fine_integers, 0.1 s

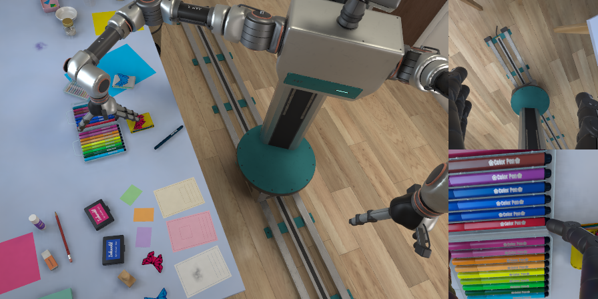R 347 -716 29, 0 0 -100, -54 84 0, 126, tips 0 -94 133, 23 36 147, 0 103 128, -23 104 128. L 661 129 368, 0 0 -100, 0 -100 0, 126, tips 0 76 145, 23 -74 147, 0 -74 147, -23 -74 147. Base. Camera 1004 -279 1115, -52 0 -86, -19 98 11
34679,-71565,2859,8907,-30099,-9,12610,0,-9417,13304,2303,3596,14651,0,10339,12803,-2303,10440,12750,66097,12910,36766,31414,-3,-6,12610,0,7572,14487,2303,-7403,14656,0,-7403,14656,-2303,-7403,14656,0,0,0

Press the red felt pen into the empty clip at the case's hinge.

34690,-71568,2500,8913,-30106,-18,12610,0,-9419,13356,2303,3570,14615,0,10300,12791,-2303,10503,12687,66076,12906,36771,31414,-11,-9,12610,0,7572,14487,2303,-7403,14656,0,-7403,14656,-2303,-7403,14656,1,9,2
